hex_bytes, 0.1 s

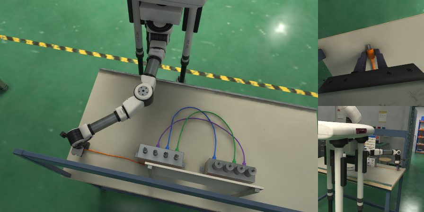R -388 1276 329, -14 99 3, 20 0 98, 27. Base. Camera 2149, 1 91 41, 100 -1 0

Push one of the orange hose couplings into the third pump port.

7FE8027FB7F58D87FEC01800800800
